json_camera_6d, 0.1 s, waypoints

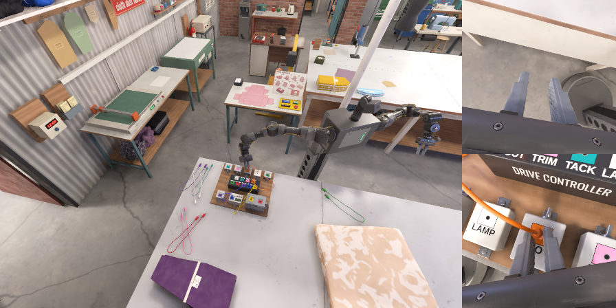R 146 132 1798, 16 96 23, -97 20 -16, 12. L 1518 -8 1620, -13 94 30, -97 -19 17, 27. Base. Camera 2391, -1 -66 -75
{"right": {"position": [0.146, 0.132, 1.798], "rotation": [0.201, 0.200, -0.959, -0.967, 0.197, -0.161], "gripper": 0.012}, "left": {"position": [1.518, -0.008, 1.620], "rotation": [-0.218, 0.270, -0.938, -0.967, -0.186, 0.171], "gripper": 0.027}, "base": [0.000, 0.000, 0.000]}

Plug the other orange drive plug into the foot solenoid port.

{"right": {"position": [0.143, 0.099, 1.782], "rotation": [0.216, 0.197, -0.956, -0.964, 0.198, -0.177], "gripper": 0.028}, "left": {"position": [1.518, -0.008, 1.620], "rotation": [-0.218, 0.270, -0.938, -0.967, -0.187, 0.171], "gripper": 0.027}, "base": [0.000, 0.000, 0.000]}
